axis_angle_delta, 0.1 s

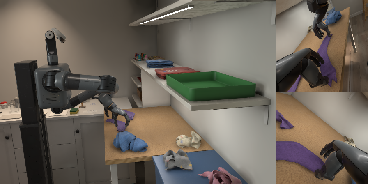R 453 23 867, 0 0 -100, 99 -11 0, 50, tips 17 14 123, 27 80 125, 6 80 125, -16 80 121. L 386 220 869, -1 1 -100, -71 70 1, 42, tips 17 -18 123, 26 -76 124, 6 -76 125, -15 -76 121. Base. Camera 350 -1631 1463, 13 97 -22, 99 -15 -4

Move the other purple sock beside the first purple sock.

right position: -0.3 -0.5 -1.5; rotation: -0.73 0.21 0.65 0.2; gripper: 5.0; thumb: 0.0 0.0 0.1; index: 0.0 0.0 0.0; middle: 0.0 0.1 0.0; ring: 0.0 0.0 0.0
left position: -0.3 -0.6 -1.5; rotation: 0.05 0.00 -1.00 0.5; gripper: 4.3; thumb: 0.0 0.0 0.0; index: 0.0 0.0 0.0; middle: 0.0 0.0 0.0; ring: 0.0 0.0 0.0
base: 0.0 0.0 0.0
